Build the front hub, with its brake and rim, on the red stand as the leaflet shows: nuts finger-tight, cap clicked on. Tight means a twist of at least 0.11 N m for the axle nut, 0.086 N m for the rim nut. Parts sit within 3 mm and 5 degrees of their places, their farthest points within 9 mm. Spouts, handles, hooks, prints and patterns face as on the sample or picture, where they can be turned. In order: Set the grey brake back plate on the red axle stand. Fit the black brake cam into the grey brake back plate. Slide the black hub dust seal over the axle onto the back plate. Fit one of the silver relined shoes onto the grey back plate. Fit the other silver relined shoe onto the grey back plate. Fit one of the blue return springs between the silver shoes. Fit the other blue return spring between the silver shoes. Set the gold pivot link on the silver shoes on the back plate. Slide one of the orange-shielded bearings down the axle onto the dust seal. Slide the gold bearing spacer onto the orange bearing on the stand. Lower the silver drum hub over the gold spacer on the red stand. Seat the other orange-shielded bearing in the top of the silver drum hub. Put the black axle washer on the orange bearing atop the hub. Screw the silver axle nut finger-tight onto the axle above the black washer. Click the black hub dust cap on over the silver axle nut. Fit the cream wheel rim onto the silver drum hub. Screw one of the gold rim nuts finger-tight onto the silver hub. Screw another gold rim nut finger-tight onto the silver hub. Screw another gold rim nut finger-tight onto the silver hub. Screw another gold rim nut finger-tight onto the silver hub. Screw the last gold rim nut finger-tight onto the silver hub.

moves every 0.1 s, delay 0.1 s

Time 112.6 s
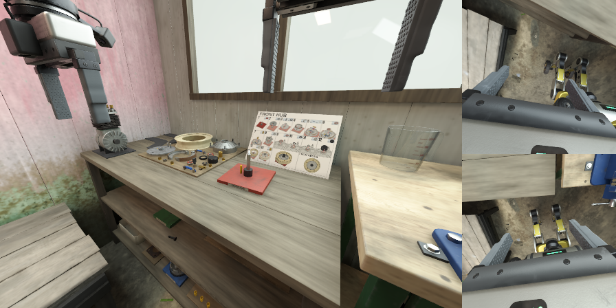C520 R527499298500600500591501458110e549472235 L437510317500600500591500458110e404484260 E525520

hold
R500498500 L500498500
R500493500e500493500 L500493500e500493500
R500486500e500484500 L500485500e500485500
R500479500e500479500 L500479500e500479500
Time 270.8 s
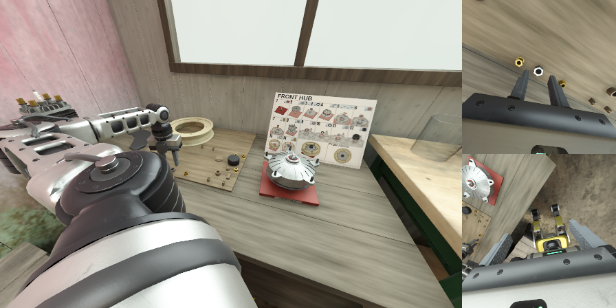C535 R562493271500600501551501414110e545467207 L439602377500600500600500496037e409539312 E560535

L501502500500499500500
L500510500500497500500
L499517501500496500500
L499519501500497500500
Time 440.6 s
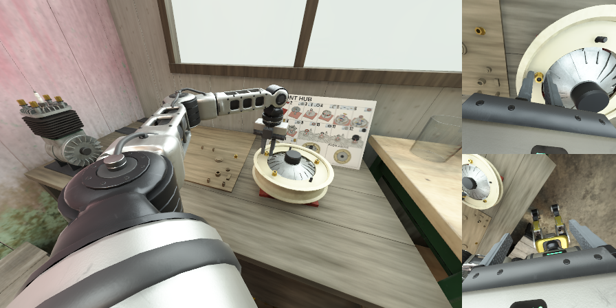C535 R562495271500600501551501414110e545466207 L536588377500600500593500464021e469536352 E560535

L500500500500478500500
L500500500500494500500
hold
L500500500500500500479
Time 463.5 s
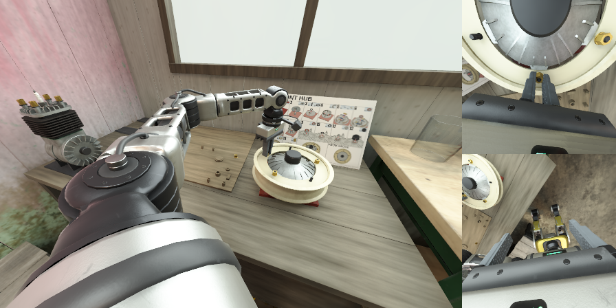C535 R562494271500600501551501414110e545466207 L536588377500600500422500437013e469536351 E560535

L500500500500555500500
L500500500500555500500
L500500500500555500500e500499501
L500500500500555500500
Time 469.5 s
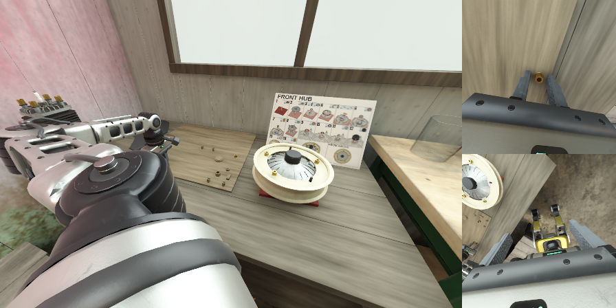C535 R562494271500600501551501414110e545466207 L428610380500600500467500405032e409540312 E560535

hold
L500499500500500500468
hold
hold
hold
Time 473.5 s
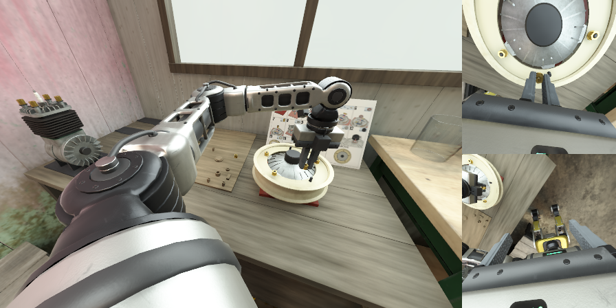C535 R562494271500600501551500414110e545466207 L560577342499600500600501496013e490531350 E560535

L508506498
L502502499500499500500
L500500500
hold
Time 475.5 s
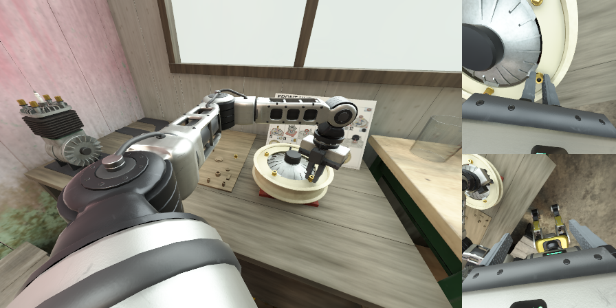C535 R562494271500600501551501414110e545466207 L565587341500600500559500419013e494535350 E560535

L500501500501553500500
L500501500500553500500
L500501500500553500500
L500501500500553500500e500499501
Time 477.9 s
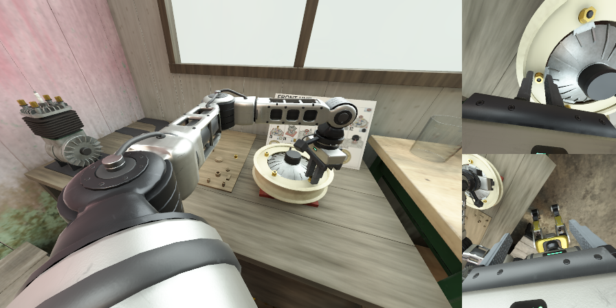C535 R562495271500600501551501414110e545466207 L565588340500600500491500600023e493536349 E560535

hold
L500499500500487500500
L500499500500465500500
L500500500500449500500
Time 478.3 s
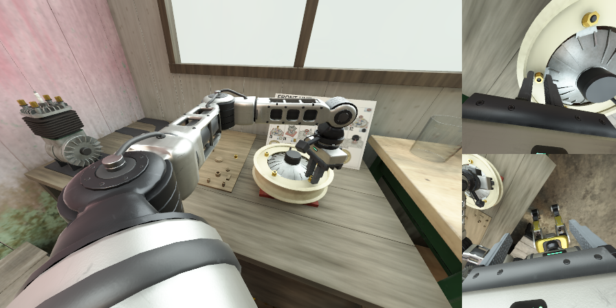C535 R562495271500600501551501414110e545466207 L565588341500600500477500597021e493536349 E560535

Re500501500 L500501500500444500500e500498500
L500500500500443500500
L500499500500443500500
L500500500500443500500
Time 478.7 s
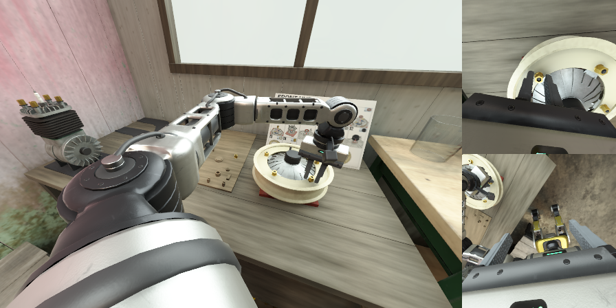C535 R562494271500600501551501414110e545466207 L565587341500600500413500550021e493535350 E560535

Re500501500 L500500500500443500500e500498500
L500500500500443500500
L500500500500443500500
L500500500500443500500
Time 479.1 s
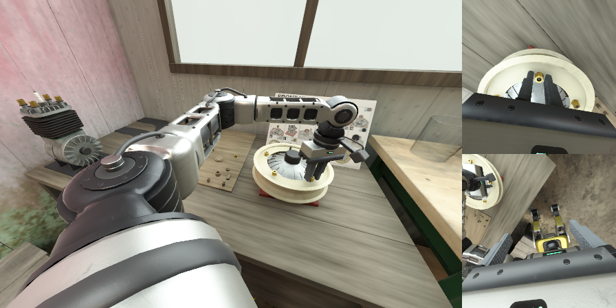C535 R562494271500600501551501414110e545466207 L565587341500600500405500470021e493535350 E560535

L500500500500442500500e500499501
L500500500500442500500
L500500500500443500500
L500500500500443500500e500499501
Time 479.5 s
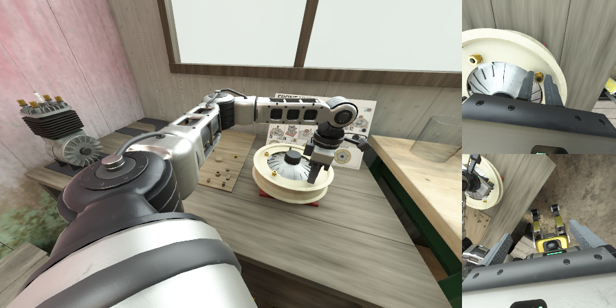C535 R562494271500600501551501414110e545466207 L565588341500600500450500413021e494535349 E560535

L500500500500443500500
L500500500500443500500
Re500501500 L500500500500443500500e500498500
L500500500500443500500
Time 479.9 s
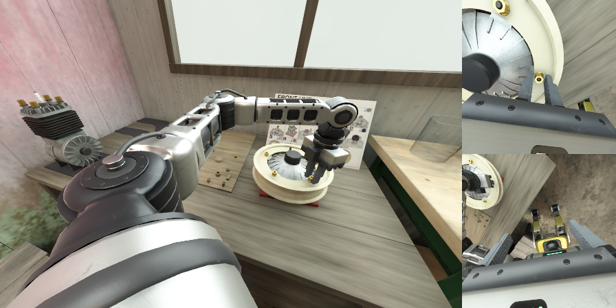C535 R562495271500600501551501414110e545466207 L565588341500600500540500409021e494536349 E560534

L500499500500443499500
L500500500500455499500
L500500500500477500500
hold
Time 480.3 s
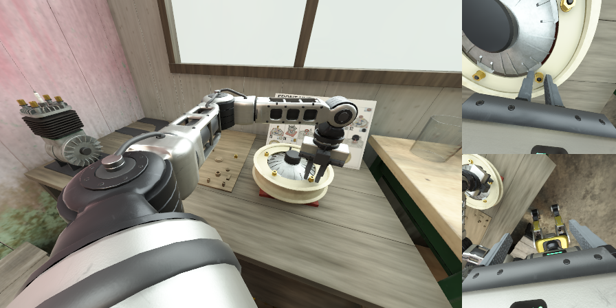C535 R562494271500600501551501414110e545466207 L565587341500600500588500453021e493535349 E560535

hold
L500500500500500500479
hold
hold
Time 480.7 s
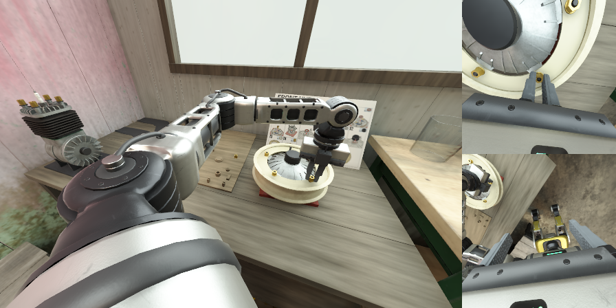C535 R562494271500600501551501414110e545466207 L565587341500600500591500459013e494535349 E560535

hold
L500500500500512500500
L500500500500532500500
Re500501500 L500500500500546500500e500497500
L500500500500551500500
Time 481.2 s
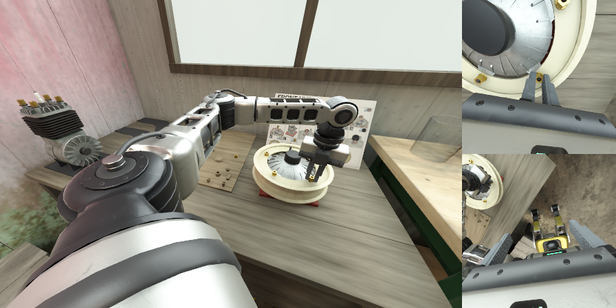C535 R562494271500600501551501414110e545466207 L565587341500600500585500447013e494536349 E560535

L500500500500552500500
L500500500500552500500
L500500500500552500500
L500500500500552500500e500499501
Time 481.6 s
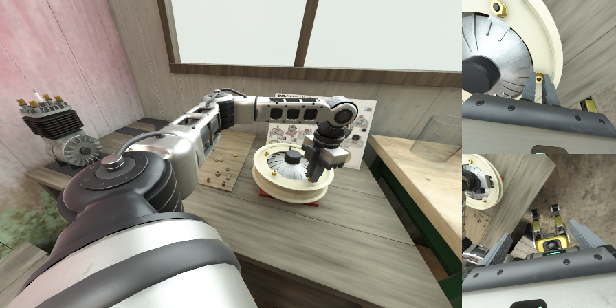C535 R562494271500600501551501414110e545466207 L565587340500600500518500402013e493535349 E560535

L500500500500552500500
L500500500500552500500
L500500500500552500500
Re500501500 L500500500501552500500e501497500
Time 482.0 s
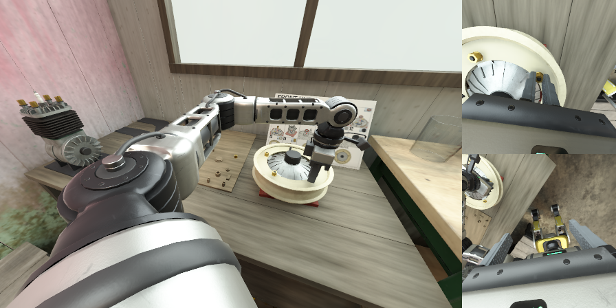C535 R562495271500600501551501414110e545466207 L565587341500600500445500416013e493536350 E560535

L500500500501552500500
L500500500500552500500
L500500500500552500500
L500500500500553500500
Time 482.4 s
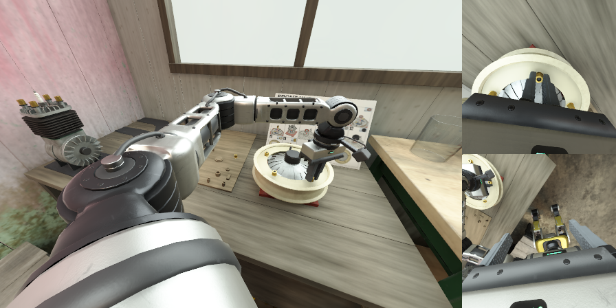C535 R562494271500600501551501414110e545466207 L565587340500600500403500477013e493535349 E560535

L500500500500553500500e500499501
L500500500501552500500
L500500500501552500500
L500500500500552500500
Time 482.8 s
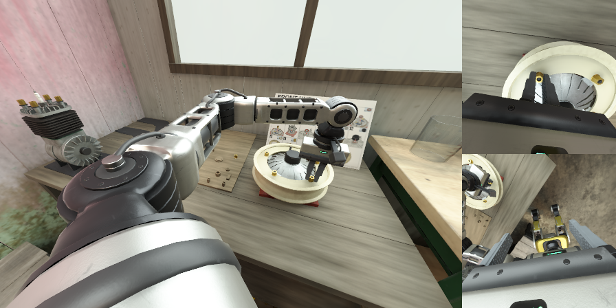C535 R562494271500600501551501414110e545466207 L565587340500600500414500552013e493535349 E560535

Re500501500 L500500500500552500500e500498500
L500500500500552500500
L500500500500541500500
L500500500500520500500
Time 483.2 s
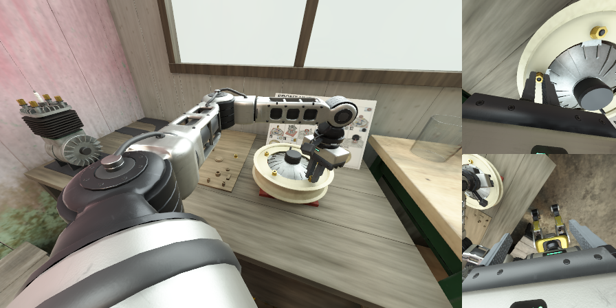C535 R562494271500600501551501414110e545466207 L565587341500600500474500596013e493535350 E560535

hold
hold
L500500500501500500510
L500500500501500500508
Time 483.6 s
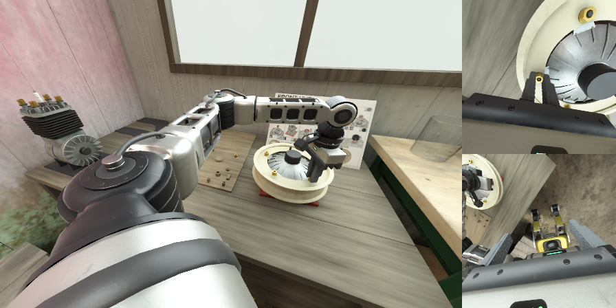C535 R562494271500600501551501414110e545466207 L565587341500600500491500600013e493535350 E560535

hold
hold
L500500500500496500500
L500500500500477500500
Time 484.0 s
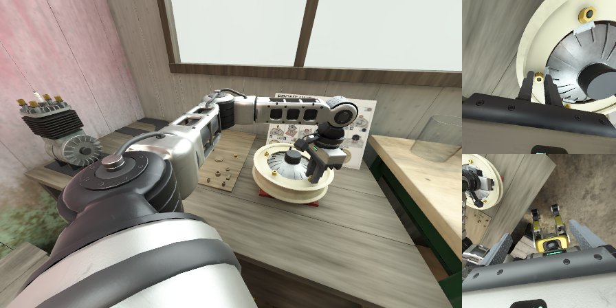C535 R562494271500600501551501414110e545466207 L565587340500600501491499600021e493535349 E560535

L500500500499456500500e500499501
L500500501499445500500
L500500501500443500500
L500501500500443500500e500500501
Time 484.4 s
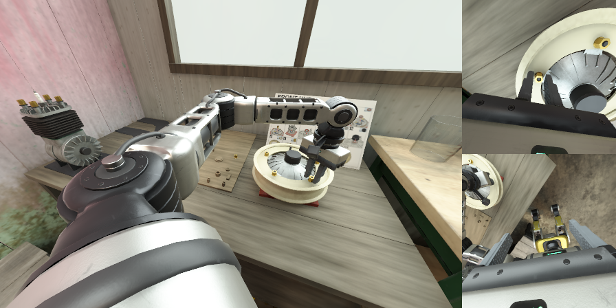C535 R562494271500600501551501414110e545466207 L565587341500600500451500587021e493535349 E560535

L500500499500443500500
L500500500500443500500
L500500500500443500500e500499501
L500500500500442500500
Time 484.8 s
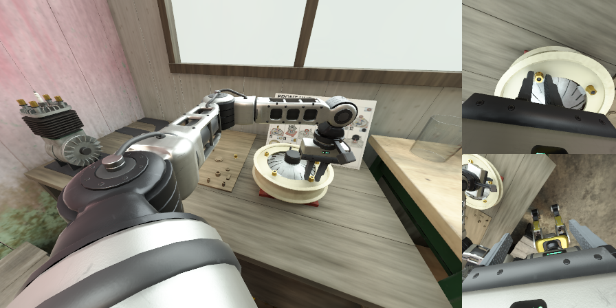C535 R562494271500600501551501414110e545466207 L565587341500600500401500511021e493536350 E560535

L500500500500442500500
Re500501500 L500500500500443500500e500498500
L500500500500443500500
L500499500500443500500
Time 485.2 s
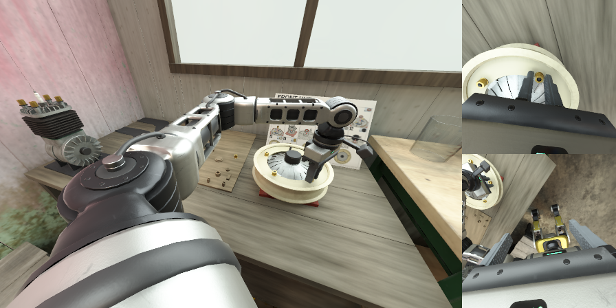C535 R562494271500600501551501414110e545466207 L565588341500600500425500433021e493535349 E560534

L500500500500443500500
L500500500500443500500e500500501
L500500500500443500500
L500500500500443500500e499499501
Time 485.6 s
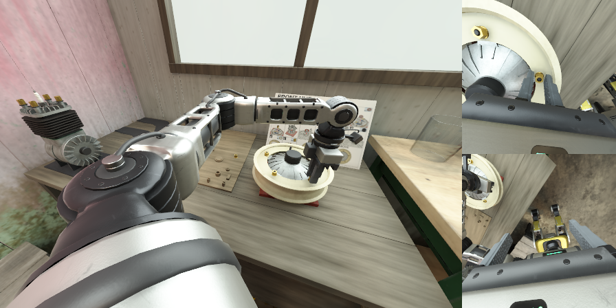C535 R562494271500600501551501414110e545466207 L565587341500600500499500400021e494535349 E560535

L500501500500443500500
L500500500500442499500
Re500501500 L500500500500446499500e499498500
L500500500500466500500
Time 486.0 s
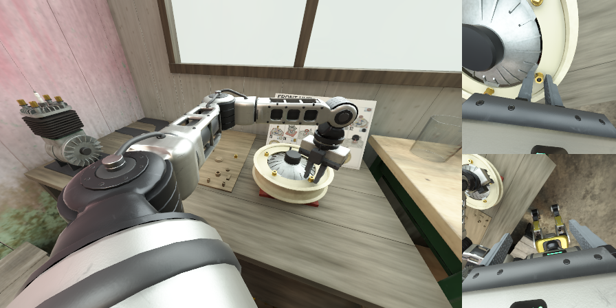C535 R562494271500600501551501414110e545466207 L565588341500600500574500433021e494536349 E560535

hold
L500500500500498500500
L500500500500500500479
hold
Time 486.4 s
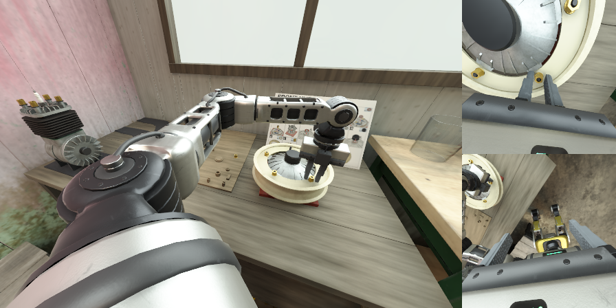C535 R562494271500600501551501414110e545466207 L565587341500600500591500458021e494535349 E560535

hold
hold
L500500500500504500500
L500500500500523500500
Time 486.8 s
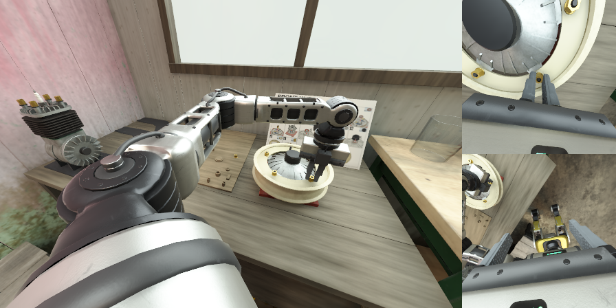C535 R562494271500600501551501414110e545466207 L565587341500600500590500457013e494535349 E560535

L500500500500544500500
L500500500500555500500
L499500500500557500500e500499501
L499500500500557501500
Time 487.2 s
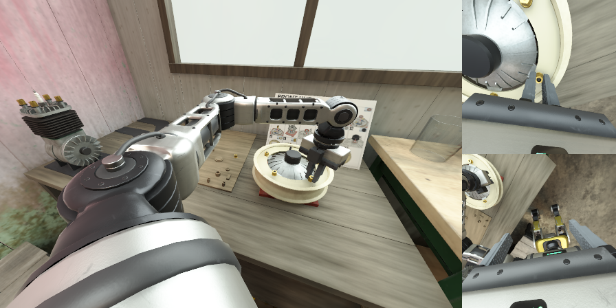C535 R562494271500600501551501414110e545467207 L565587341500600500548500412013e493535349 E560535

L499500500500557501500
L500500500500557500500
Re500501500 L500500500500557500500e500498500
L500501501501558501500
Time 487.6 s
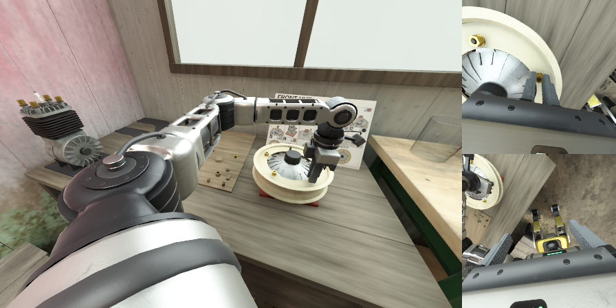C535 R562495271500600501551501414110e545466207 L565588340500600500467500406013e493536350 E560535

L500501501501558500500
L500500501500557500500
L500500501500557500500e500499501
L500501501501557500500
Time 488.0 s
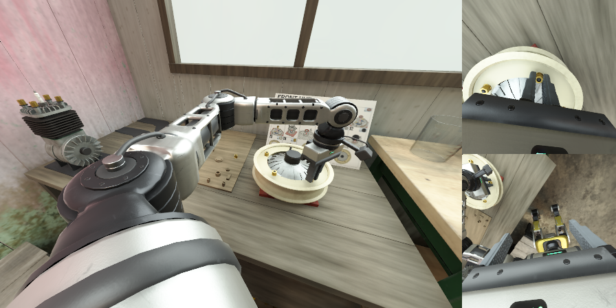C535 R562494271500600501551501414110e545466207 L565588340500600500408500462013e493536350 E560535

L500501501501557500500
L500500501500557500500
Re500501500 L500500501500557500500e500498500
L500501501501557500500
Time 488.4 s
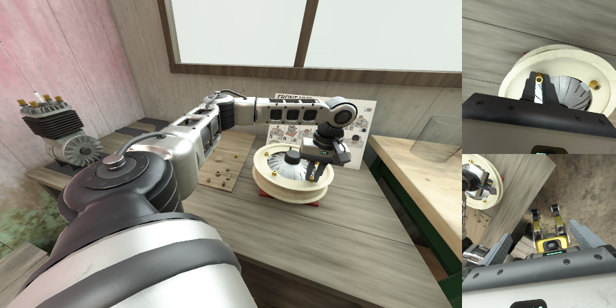C535 R562494271500600501551501414110e545466207 L565588340500600500406500533013e493536350 E560535

L500501501501557500500
L500500501500557500500
L501500501500554500500e501499501
L501501501501535500500
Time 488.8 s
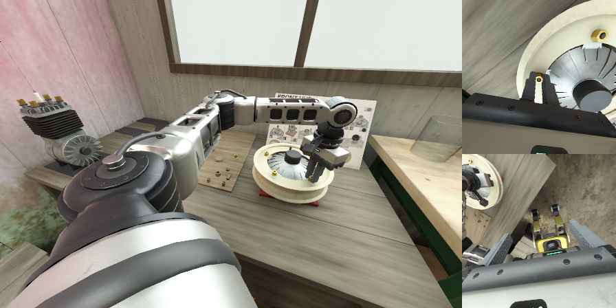C535 R562494271500600501551501414110e545466207 L565588341500600500471500596013e493536350 E560535

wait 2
L500500500
hold
L500500500500500500510
L500500500500500500508
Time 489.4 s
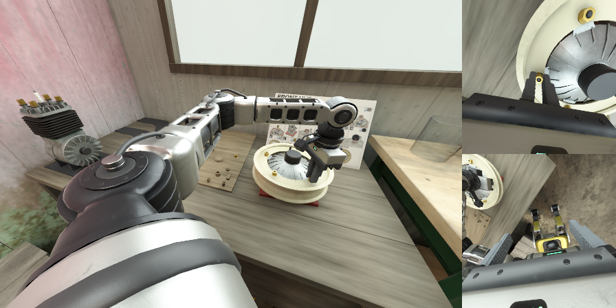C535 R562494271500600501551501414110e545466207 L565588341500600500491500600013e493535349 E560535

hold
hold
L500500500500496500500
L500500500500477500500
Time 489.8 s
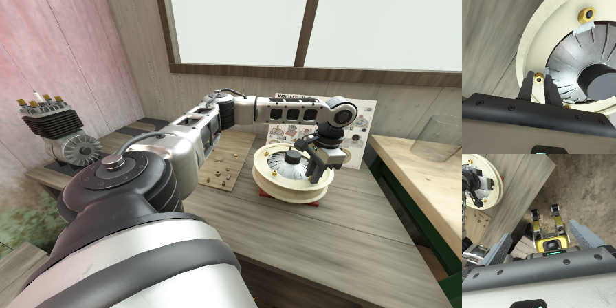C535 R562494271500600501551501414110e545466207 L565588341500600500490500600021e493535349 E560535

L500500500500456500500
L500500500500445500500e500499501
L500500500500443500500
L500500500500443500500
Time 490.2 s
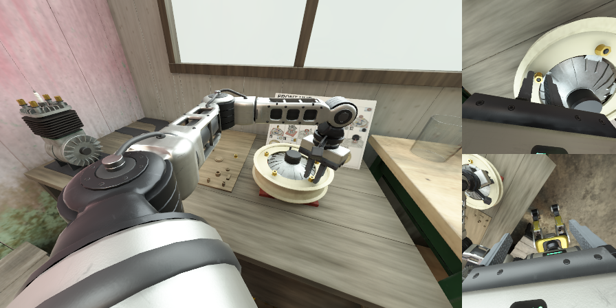C535 R562494271500600501551501414110e545467207 L565588341500600500433500575021e493536349 E560535

L500500500500443500500e500499501
L500501500500443500500
L500500500500443500500
L500500500500443500500e500499501
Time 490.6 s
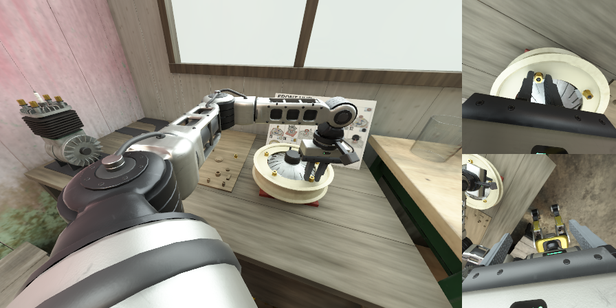C535 R562494271500600501551501414110e545466207 L565588341500600500401500511021e493535350 E560535

L500500500500442500500
L500500500500442500500
Re500501500 L500500500500443500500e500498500
L500500500500443500500
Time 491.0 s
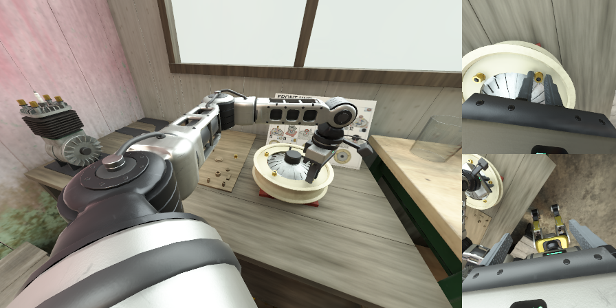C535 R562494271500600501551501414110e545466207 L565588341500600500433500426021e493536349 E560534

L500500500500443500500
L500500500500443500500
L500500500500443500500e500500501
L500500500500443500500
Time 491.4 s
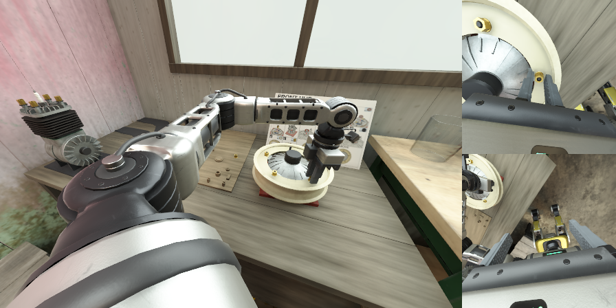C535 R562494271500600501551501414110e545466207 L565588341500600500510500400021e494535349 E560535

L500500500500443500500
L500500500500442500500e500499501
L500500500500446499500
L500500500500466499500
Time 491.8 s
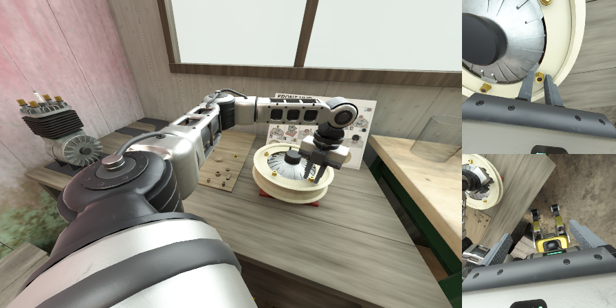C535 R562494271500600500551501414110e545467207 L565588341500600500581501441021e494536349 E560535

L500500500
L500500500500498500500
L500500500500500500479
hold
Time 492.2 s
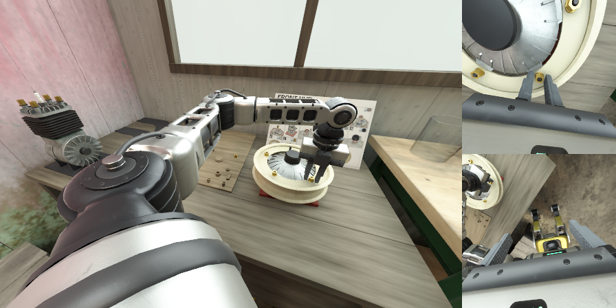C535 R562494271500600501551501414110e545466207 L565588341500600500591500458021e493536350 E560535

hold
hold
L500500501500504500500
L500500501500521500500
